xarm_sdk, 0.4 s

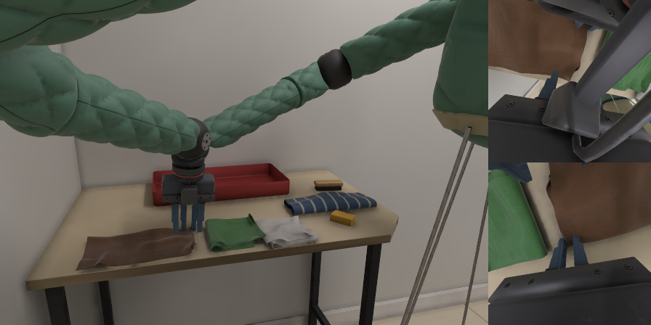R 652 286 14, -2 11 -99, 47 88 8, 14. L 567 338 61, 9 2 -100, -47 -88 -6, 42. Base. Camera -55 697 417, 73 -62 -28, -65 -76 0
right.set_servo_cartesian([651.7, 286.0, 14.0, 175.1, -4.1, 152.1])
right.set_gripper_position(109)
left.set_servo_cartesian([566.9, 337.8, 61.5, -176.8, -4.1, -28.3])
left.set_gripper_position(325)
base.move(0.0, 0.0, 0.0)

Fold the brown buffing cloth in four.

right.set_servo_cartesian([650.1, 283.8, 12.6, 173.9, -4.1, 152.2])
right.set_gripper_position(55)
left.set_servo_cartesian([567.1, 337.8, 61.5, -176.8, -4.1, -28.3])
left.set_gripper_position(329)
